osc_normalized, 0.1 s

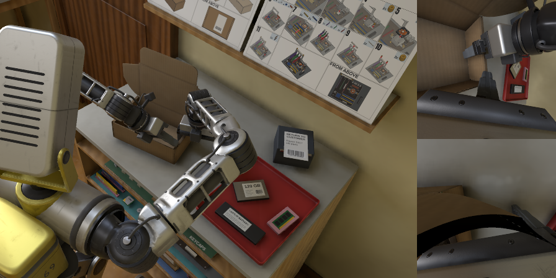R 519 -105 17, 1 -3 -100, 25 -97 3, 108. L 444 -56 88, 41 -59 -69, -24 -80 54, 0. Base. Camera -213 -483 929, 63 29 -72, 49 -87 7

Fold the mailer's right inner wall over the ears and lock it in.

[0.000, 0.000, 0.000, 0.000, 0.000, 0.000, -0.96, -0.011, 0.019, 0.025, -0.013, 0.002, 0.000, 1.00, 0.000, 0.000, 0.000]
